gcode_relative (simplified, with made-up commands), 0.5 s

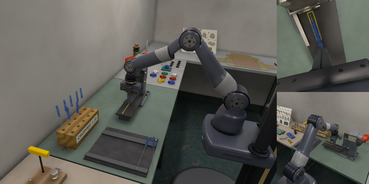R 609 -36 60, 0 -1 -100, -100 4 0, 1. Base. Camera 330 963 660, 20 -87 -46, -96 -26 6

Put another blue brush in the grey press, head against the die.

G91 G1 X0.3 Y-0.5 Z-0.5 A0.0 B0.0 C0.0 S0.0
